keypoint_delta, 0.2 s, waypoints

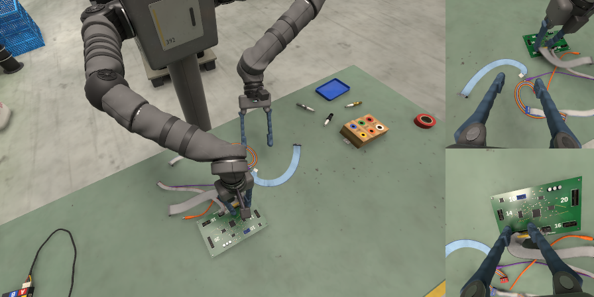R -4 661 222, 7 99 -9, -90 3 -43, 37. L 66 588 413, 4 74 -67, -100 0 -5, 70. Camera 692, -7 83 56, 100 9 0

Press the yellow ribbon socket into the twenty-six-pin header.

R500500501509500505490500496 L500500500
